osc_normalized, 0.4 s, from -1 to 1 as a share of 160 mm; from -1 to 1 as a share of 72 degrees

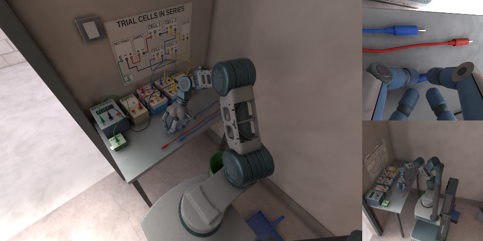R 447 -115 33, -5 44 -90, 63 72 31, 21, tips 0 -20 157, 20 0 158, 0 20 158, -20 0 158. Base. Head -34 50. Camera 4 120 696, 53 -36 -77, -56 -83 0

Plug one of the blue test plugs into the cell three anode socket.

[-0.001, 0.000, -0.041, 0.000, 0.000, 0.000, 1.00, 0.000, 0.037, -0.018, -0.065, 0.000, -0.031, 0.000, -0.063, -0.031, 0.059, 0.000, -0.031, 0.000, 0.000, 0.000, 0.000, 0.000]
